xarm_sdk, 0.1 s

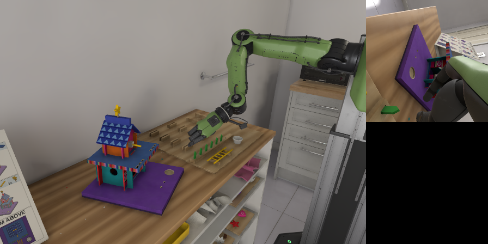R 448 -518 973, 13 -64 -76, 99 10 9, 9, tips 15 30 124, 15 64 125, 7 44 74, -10 40 66. Base. Camera 1193 -18 1439, -74 -55 -39, -60 80 3
arm.set_servo_cartesian([448.1, -518.3, 972.5, 172.9, 40.2, 91.1])
arm.set_gripper_position(83)
arm.move_thumb(14.6, 29.5, 123.8)
arm.move_index(15.5, 64.1, 125.1)
arm.move_middle(6.5, 43.7, 74.0)
arm.move_ring(-9.7, 40.2, 65.8)
base.move(0.0, 0.0, 0.0)

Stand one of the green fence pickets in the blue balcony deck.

arm.set_servo_cartesian([435.1, -510.1, 960.8, 172.9, 37.3, 88.0])
arm.set_gripper_position(81)
arm.move_thumb(14.8, 30.1, 123.9)
arm.move_index(14.5, 64.3, 125.1)
arm.move_middle(6.4, 43.7, 73.7)
arm.move_ring(-9.7, 40.4, 65.6)
